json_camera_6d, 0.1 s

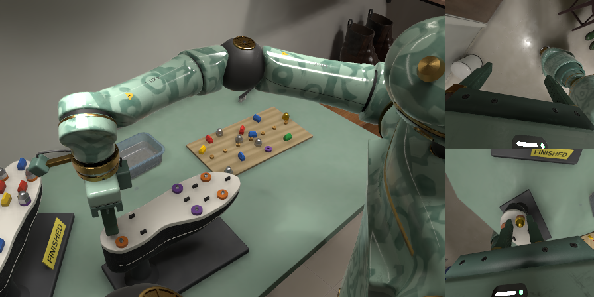R -192 121 766, -2 76 65, -33 -62 71, 30. L 32 452 224, -2 75 66, 23 -63 74, 110. Base. Camera 787, 2 -75 -66
{"right": {"position": [-0.192, 0.121, 0.766], "rotation": [-0.942, 0.205, -0.264, -0.334, -0.616, 0.714], "gripper": 0.030}, "left": {"position": [0.032, 0.452, 0.224], "rotation": [-0.972, -0.168, 0.164, 0.234, -0.634, 0.737], "gripper": 0.110}, "base": [0.000, 0.000, 0.000]}

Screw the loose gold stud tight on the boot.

{"right": {"position": [-0.192, 0.121, 0.767], "rotation": [-0.672, 0.470, -0.572, -0.740, -0.447, 0.502], "gripper": 0.030}, "left": {"position": [0.032, 0.452, 0.224], "rotation": [-0.972, -0.169, 0.164, 0.234, -0.634, 0.737], "gripper": 0.110}, "base": [0.000, 0.000, 0.000]}
